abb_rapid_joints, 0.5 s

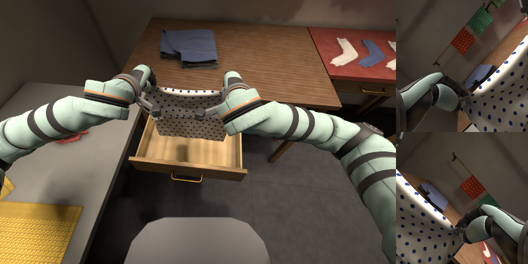R joints 62 37 -52 129 56 -138 127, 503 -84 977, 45 -5 -89, 89 -10 45, 0, tips 14 40 102, 18 47 105, 5 46 104. L joints 55 53 -44 131 46 -100 98, 526 135 977, 45 -4 -89, -89 10 -45, 0, tips 14 -37 103, 19 -46 105, 7 -43 104. Torso joints 213. Base. Head 0 49. Camera 154 0 1320, 53 0 -85, 0 -100 0
T_ROB_R: MoveAbsJ [61.7,36.6,-52.0,129.3,55.6,-138.3,127.3], vmax, fine, tool0;
T_ROB_R: g_MoveTo 0.0;
T_ROB_R: Set_thumb [13.8,39.8,101.7];
T_ROB_R: Set_index [18.4,47.2,105.0];
T_ROB_R: Set_middle [4.7,45.5,104.4];
T_ROB_L: MoveAbsJ [54.7,53.3,-43.6,131.2,45.8,-99.9,97.9], vmax, fine, tool0;
T_ROB_L: g_MoveTo 0.0;
T_ROB_L: Set_thumb [14.5,-37.4,102.6];
T_ROB_L: Set_index [18.7,-46.5,105.3];
T_ROB_L: Set_middle [6.8,-43.1,104.1];
Set_torso [212.6];
Set_base [0.0,0.0,0.0];
Set_head [-0.1,48.6];

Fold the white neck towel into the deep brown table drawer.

T_ROB_R: MoveAbsJ [60.6,36.4,-53.2,128.5,54.0,-137.3,127.5], vmax, fine, tool0;
T_ROB_R: Set_thumb [17.7,65.5,85.4];
T_ROB_R: Set_index [16.0,24.4,92.7];
T_ROB_R: Set_middle [4.3,36.0,98.7];
T_ROB_L: MoveAbsJ [53.4,53.2,-44.7,130.0,43.1,-96.5,96.4], vmax, fine, tool0;
T_ROB_L: Set_thumb [17.6,-66.2,84.6];
T_ROB_L: Set_index [15.8,-23.6,93.0];
T_ROB_L: Set_middle [4.3,-34.1,99.1];
Set_base [-0.1,0.3,0.0];
Set_head [-0.1,48.5];
